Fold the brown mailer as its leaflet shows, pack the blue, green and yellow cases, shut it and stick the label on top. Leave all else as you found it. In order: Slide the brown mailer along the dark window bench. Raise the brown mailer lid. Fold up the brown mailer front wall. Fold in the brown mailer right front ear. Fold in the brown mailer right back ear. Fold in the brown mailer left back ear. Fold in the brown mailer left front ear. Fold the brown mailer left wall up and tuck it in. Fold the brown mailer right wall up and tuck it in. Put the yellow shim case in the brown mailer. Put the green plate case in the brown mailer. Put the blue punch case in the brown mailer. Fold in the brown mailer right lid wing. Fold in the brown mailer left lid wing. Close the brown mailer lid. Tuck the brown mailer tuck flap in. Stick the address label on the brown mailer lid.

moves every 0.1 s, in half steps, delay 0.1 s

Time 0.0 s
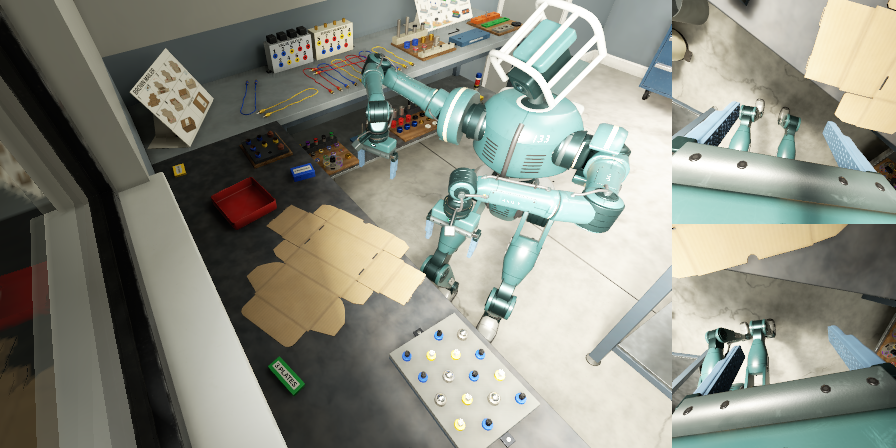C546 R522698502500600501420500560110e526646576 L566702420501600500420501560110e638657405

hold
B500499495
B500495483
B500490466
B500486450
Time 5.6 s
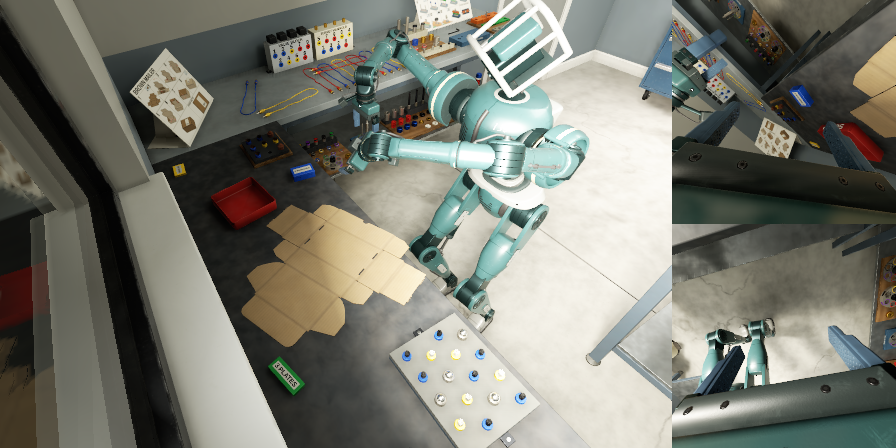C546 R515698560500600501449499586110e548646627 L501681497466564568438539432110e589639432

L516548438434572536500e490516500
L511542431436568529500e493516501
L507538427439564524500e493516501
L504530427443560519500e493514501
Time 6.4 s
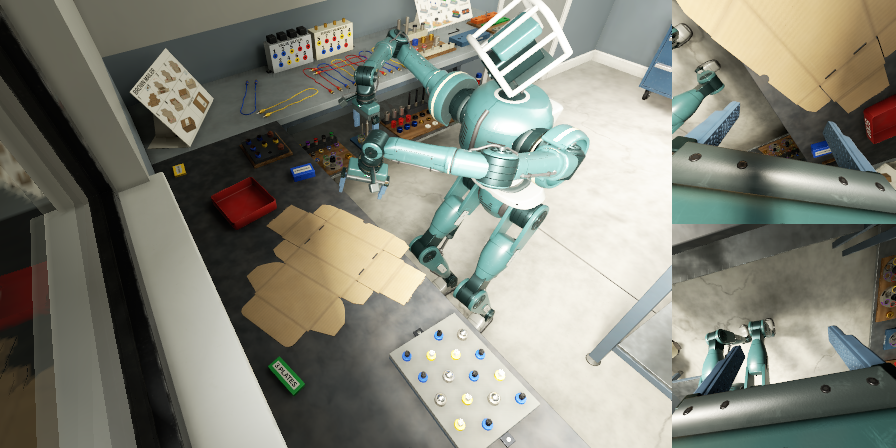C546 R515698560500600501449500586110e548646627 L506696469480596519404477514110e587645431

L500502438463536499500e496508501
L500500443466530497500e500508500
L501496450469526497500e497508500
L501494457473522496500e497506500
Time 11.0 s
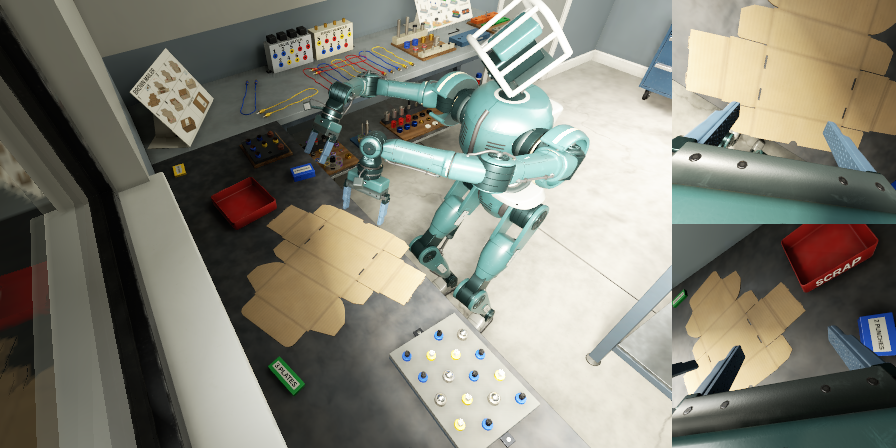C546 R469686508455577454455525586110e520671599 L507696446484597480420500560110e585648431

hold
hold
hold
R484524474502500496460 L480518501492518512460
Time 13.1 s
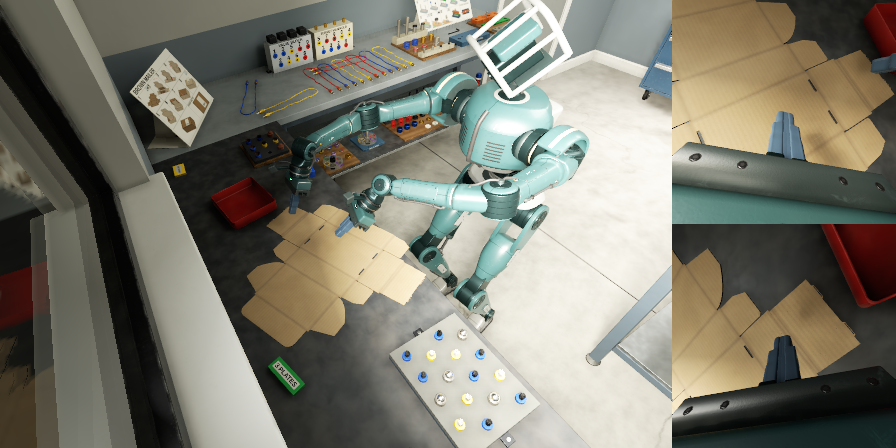C546 R450717475473590465458522588000e516676549 L488716446435574485478500597000e589661421

R500574513 L501570507
R499580511 L499582506
R504554507 L504564505
R529526520500506500500 L523538512501506502500
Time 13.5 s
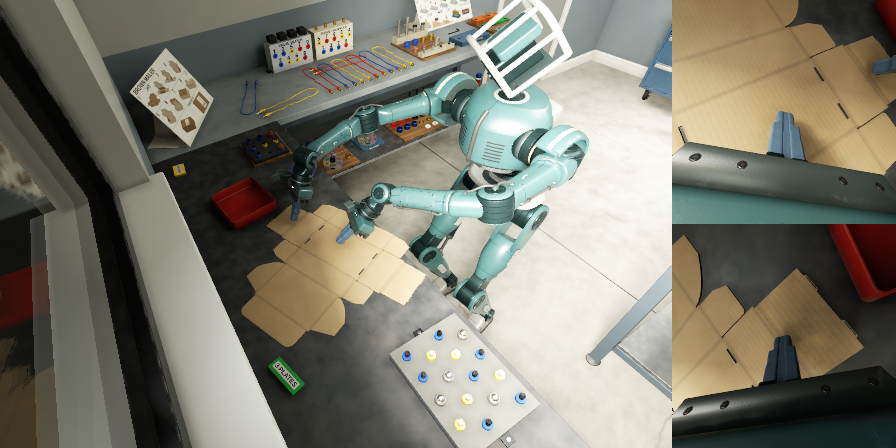C546 R450728477473590465458522588000e515681552 L488727447435574485478500597000e588667422

R557522538500514497500 L541524521502514499500
R573522548502518496500 L553526529501518494500
R579522549503518495500 L557526531502518493500
R579522549503516495500 L558526533502518493500
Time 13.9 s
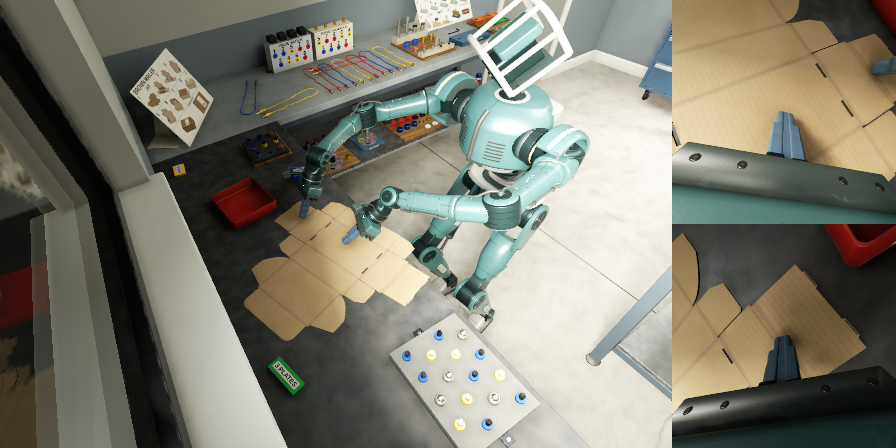C546 R458728483468588466465523591000e514683566 L494728450431572489485500599000e591667417

R579524549502516493500 L558526533501518492500
R580524550504518492500 L559526534501518492500
R579522552504518492500 L559526534504520492500
R579522552504518492500 L559526534504520492500
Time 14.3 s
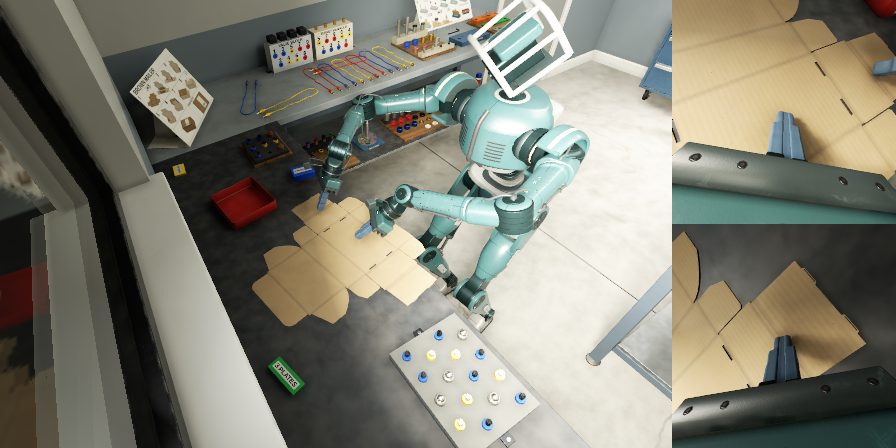C546 R473728492464588469476523594000e515684580 L504728456430572497497501600000e597666412

R579522552504518492500 L558526533501520492500
R579524552505516493500 L561526533501518492500
R575522550505516493500 L558522530501518492540
R552522535 L543502524501512492540
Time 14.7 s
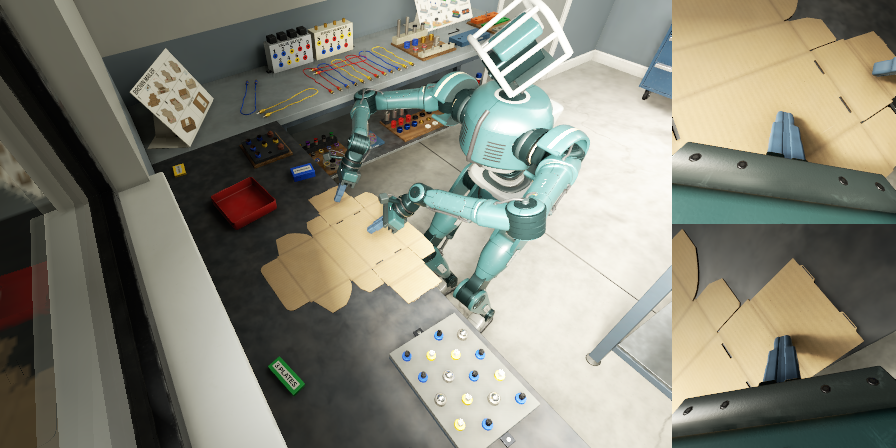C546 R488728502461588473488524596000e518684590 L514728462431572506510501600000e602665408

L525484518501506492540
L507478512501502494540
R505522506503502495500 L500486503500500497540
L500498500500500500540
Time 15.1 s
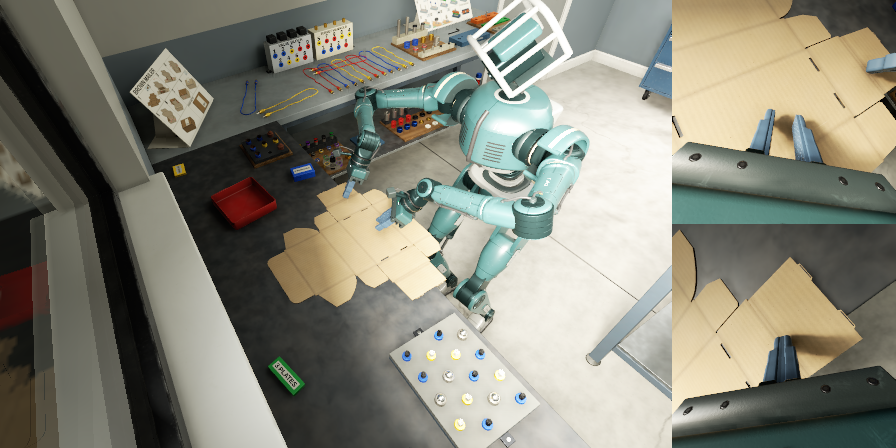C546 R493728505460588475492524597000e519684594 L520726465434574510515500599029e604662407

L500500500500500500540
L499500498500500500540
L497500500500500500540
L500502500500500500540
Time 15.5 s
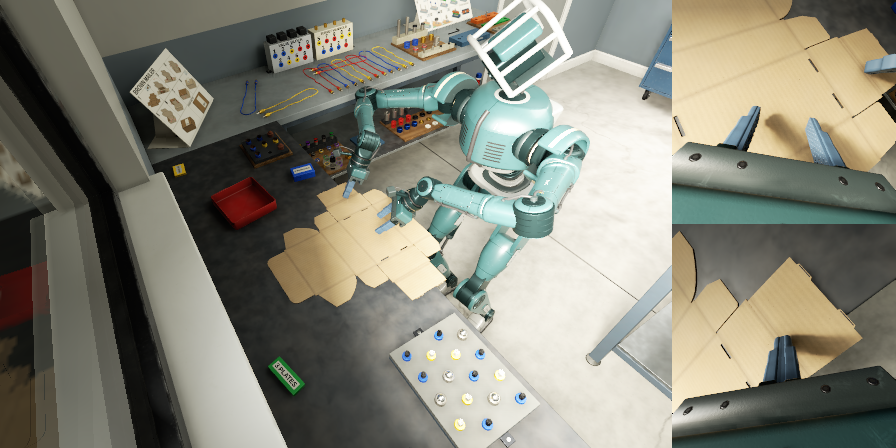C546 R493728505460588475493524597000e519684594 L520725465434574510515500599065e604662407

L500502500500500500536
hold
hold
hold
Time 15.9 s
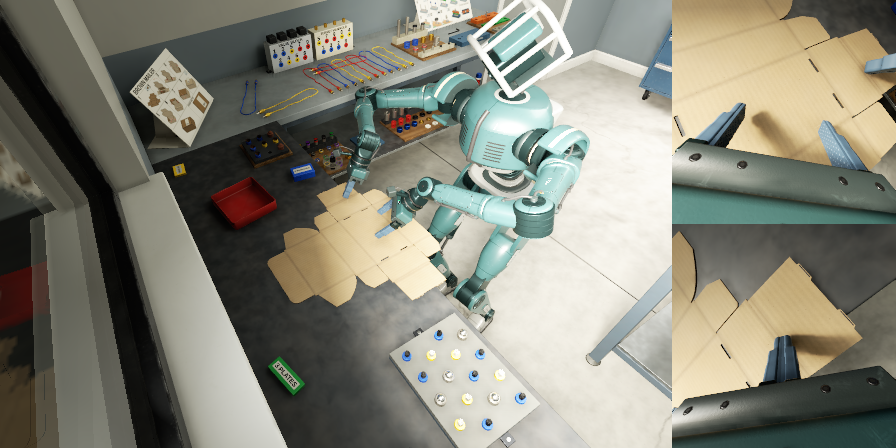C546 R493728505460588475493524597000e519684594 L520725465433574510515500599101e604662406

R483490504489494480500 L487518497
R456458500471490467500 L481532495
R430432490458490465500 L485528497
R427432477456490466500 L496514498497500500500
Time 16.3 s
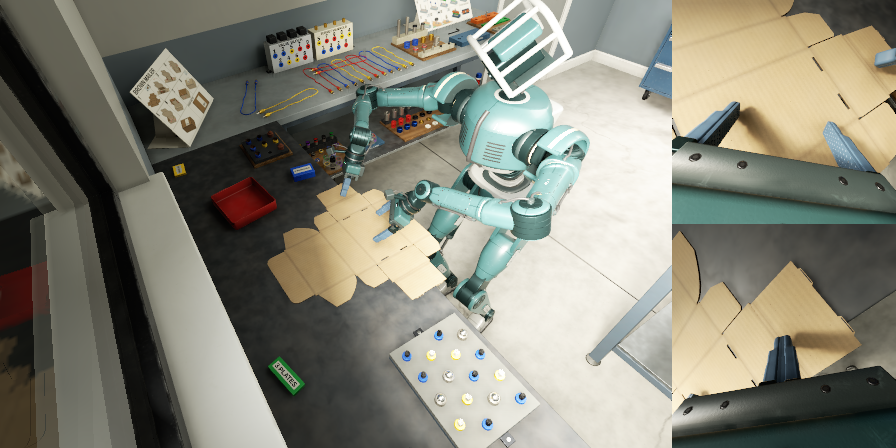C546 R490725505472590466493534594000e520683598 L518728465433574510515500599110e603664407

R420452460456490466500 L499510498485498504500
R417474449458490465500 L497508497471498509500
R420488447461490468500 L497508497465494511500
R426494447463490471500 L496506495466492512500
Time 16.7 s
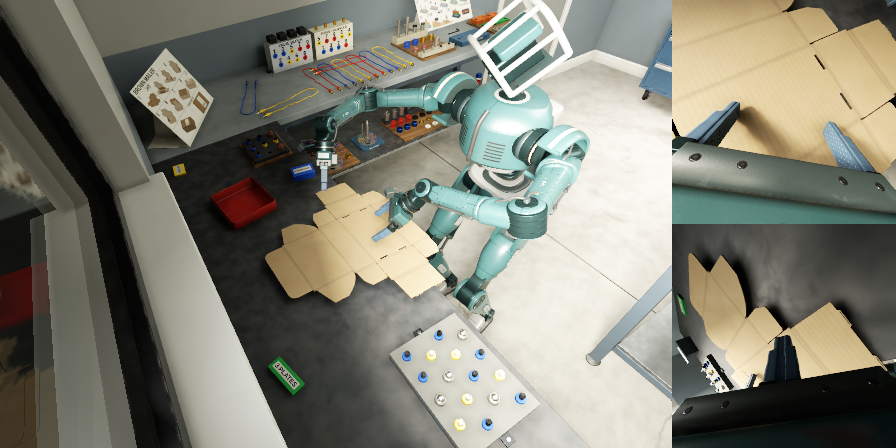C546 R474714498497578438499562578000e518684593 L518728465430572503515510598110e601664409

R440498456471492477500 L496506495472492510500
R460502471480496485500 L493508495481494508500
R471500480487498490500 L493508495487496506500
R475500482490498490500 L492508494488496505500
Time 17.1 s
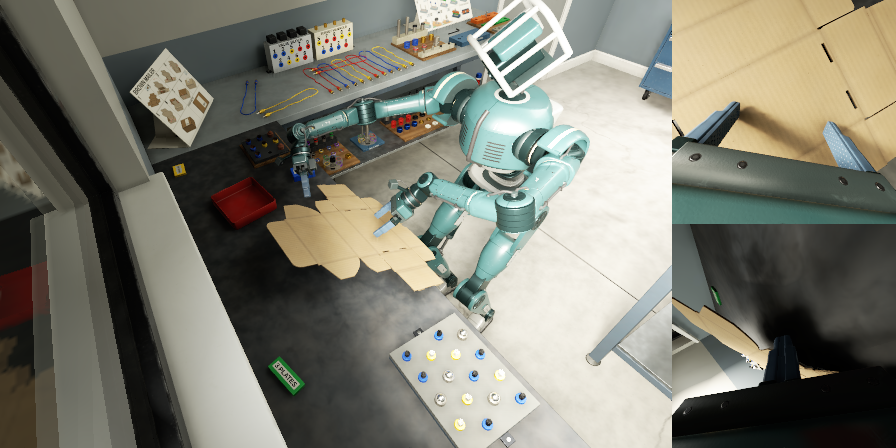C546 R462713490513562423507577563000e515688576 L518727465425565488509529595110e596664413

R475502482490498490500 L492508494488494505500
R473502483490498490500 L492508494488494505500
R473500483488498492500 L492506494488494505500
R492502468487494490500 L491506492491496505500
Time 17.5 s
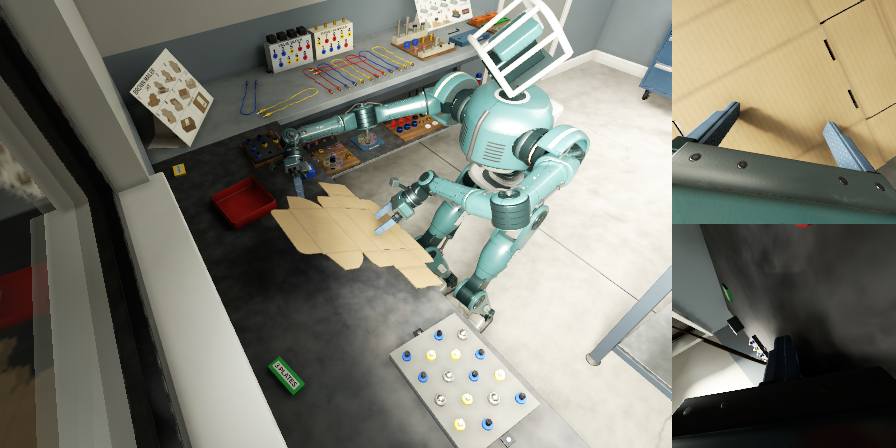C546 R457713486518554418511582557000e515686564 L519727466424562482506535593110e594664415

R527502439480490491500 L491508492494496502500
R558502411474486490500 L491508492
R567504406473484489500
R559502415475486489500 L491510492503500497500
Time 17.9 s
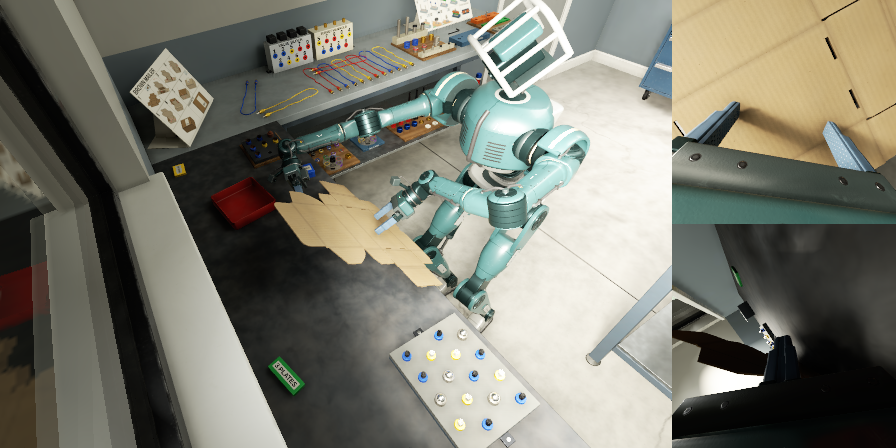C546 R462712475527541413513588545000e516685550 L519727466423560479505539592110e593664416

R533502449485492494500 L490514490515504493500e514496486
R510498487 L490518490527506488500
R501482502496500498500 L491522489533506483500
R509470508492496496500 L494524492537506482500
